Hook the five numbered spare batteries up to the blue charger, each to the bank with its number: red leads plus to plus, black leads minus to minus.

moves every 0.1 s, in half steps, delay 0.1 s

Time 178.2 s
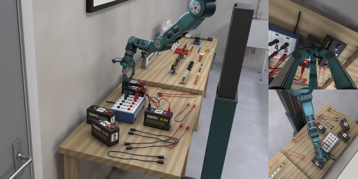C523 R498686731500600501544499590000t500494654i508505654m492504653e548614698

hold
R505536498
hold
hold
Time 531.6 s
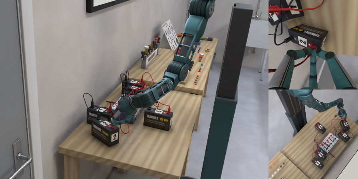C523 R488690591449585512529530409003t500486652i501501649m488507652e561628618

Rt500501498i506503501m503498497
R499500502t500495500i514508503m496502500
R502498501499500497500t500494500i516509504m495503500
R497490501495502482500t500495501m495503501
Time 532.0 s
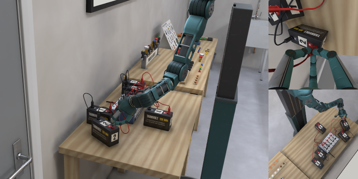C523 R488690591450586511529529409015t500482652i511507651m485508652e561628619

R490484502491506466500
R484478502488508453500t500500501i502501500m499501500
R484480502487508451500t500501500
R481482503487508451500
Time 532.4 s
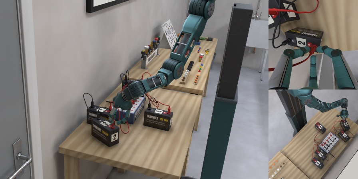C523 R486686591477597506531513406023t500480653i517510652m482510652e551623617

R482482505488508453500
R488486503490506467500
hold
hold
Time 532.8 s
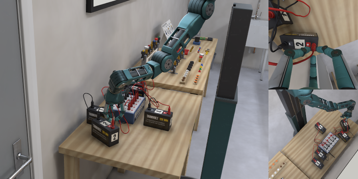C523 R484684592500600500528500404023t500481653i517510652m483510652e540615615

hold
R500498500
hold
hold
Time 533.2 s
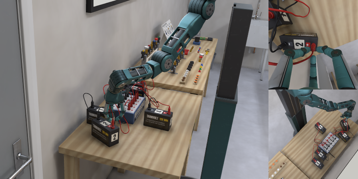C523 R485684592500600500529500404023t500481653i517510652m483510652e540615615

Rt500502500i499499500m501499500
Rt500505500i496498500m504498500
Rt500505500
R500500500t500505500i496498500m504498500
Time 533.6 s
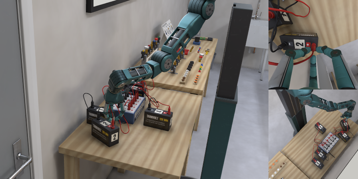C523 R484684592500600500528500404018t500484653i516509652m484509652e540615615

Rt500505500i496498500m504498500
Rt500505500i496498500m504498500
Rt500505500i496498500m504498500
Rt500505500i496498500m504498500
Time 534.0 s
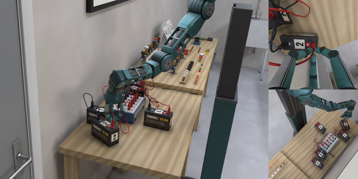C523 R484684592500600500528500404007t500490653i511506652m489506652e540615615

Rt500505500i496498500m504498500
R500504500t500505500i496498500m504498500
R500510500t500506500i495497500m505497500
R502516501t500503499i494497499
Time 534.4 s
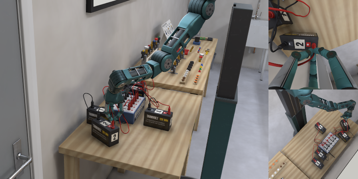C523 R484684592500600500529500404000t500495653i509505654m492505653e540615615

R502520501t500500499i493496499m506496499
R502524501i497498498m507496498
R503526503t500503499i495497497m504498498
R503528503t500508497i491495495m508496496
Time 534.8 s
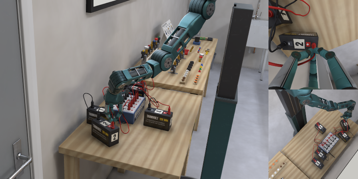C523 R484685591499600499529500404000t500493653i509505654m493504654e539614615

R503530503t500511495i486492492m511493493
R503530503t500512494i484491491m514492492
R503530503
R503530503
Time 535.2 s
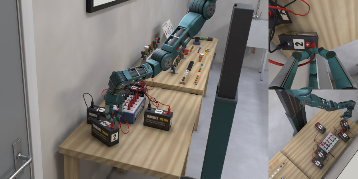C523 R484685591499600499529499404000t500495653i508505654m493504653e539614614

R503532503
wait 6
R505530502
hold
R505532502
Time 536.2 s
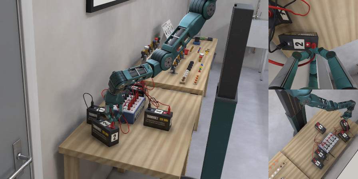C523 R484685591499600499528499404000t500495653i508505654m493504653e539614614

hold
hold
hold
R505534504
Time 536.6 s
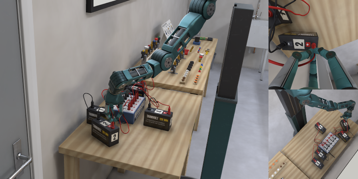C523 R484685591499600499528500404000t500495653i508505654m493504653e539614614

R505536504
R507536505
hold
R508536506
hold
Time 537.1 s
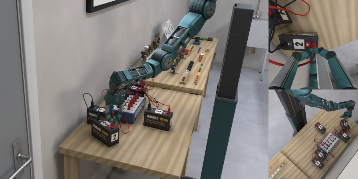C523 R484685591498600499528499404000t500495653i508505654m493504653e540614615

R508538506
Rm513493493
hold
hold
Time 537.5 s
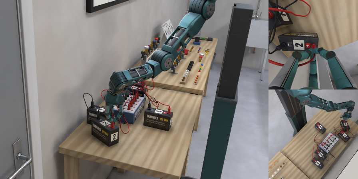C523 R484686593498600499528500404000t500495653i508504654m494504652e540615615

hold
hold
R497504497501500498500
R499504497500500500500t500508495i489494493m509495494
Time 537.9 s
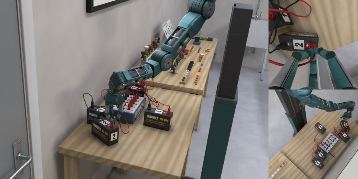C523 R484686593499600500528500404000t500494654i507504654m494504653e540615615

Rt500497498i500500497m499500498
R502504496t500487499i509505499m490506500
R503496497t500485499i511506499m488507500
R503484497t500488500i512507500m487508501
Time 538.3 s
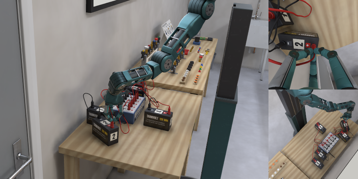C523 R484686593498600500528501404006t500487652i511506652m492505651e541616616

R500464496i506504500m487507502
R497444492m490506501
R501430498m498501500
R502422501i499500500m502499500
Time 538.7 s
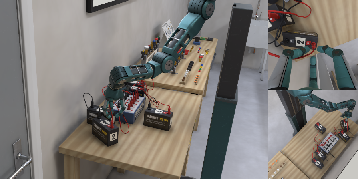C523 R484678593498600500528500404029t500479652i519511652m478513653e542617617

R501446503m504498500
R501480503
hold
hold
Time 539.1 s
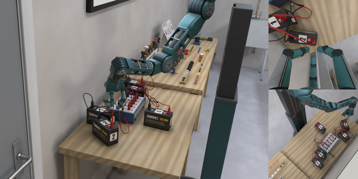C523 R484669593498600500528500404026t500479652i518511652m481511653e542617617

hold
hold
hold
hold
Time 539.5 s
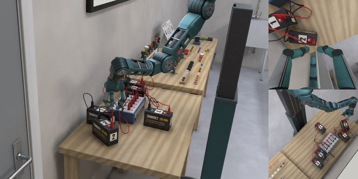C523 R484669593498600500528500404026t500479652i518511652m481511653e542617617

R505488502498492505500t500497500i503502500m497502500
R510474507494484513500t500494500i505503500m495503500
R519456511491478520500
R525444513490476522500
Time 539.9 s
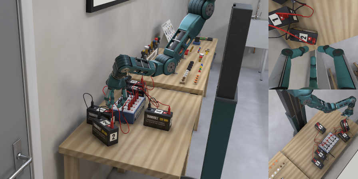C523 R486664594490599496537500407035t500474652i522513652m478513652e548623620

R525450513490478518500
R518466510493486512500
R507484505498492505500
hold
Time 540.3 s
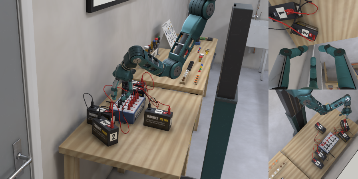C523 R489656596481598489547499412038t500473652i523513652m476514653e554628625

hold
hold
hold
hold
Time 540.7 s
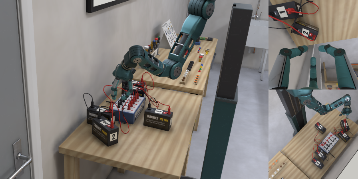C523 R489656596482598489548499412038t500473652i523513652m476514653e554628625

hold
hold
hold
hold
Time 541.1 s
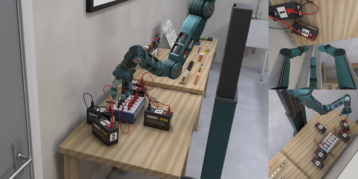C523 R489656596482598489548499412038t500473652i523513652m476514653e554628625

hold
hold
hold
hold
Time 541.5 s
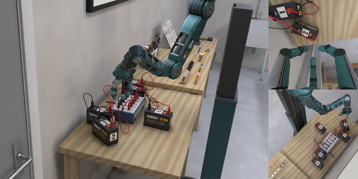C523 R489656596482598489548499412038t500473652i523513652m476514653e554628625

hold
hold
hold
hold
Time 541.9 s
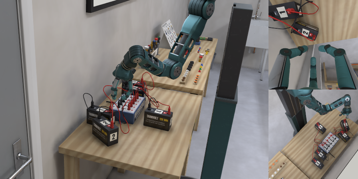C523 R489656596482598489548499412038t500473652i523513652m476514653e554628625

done
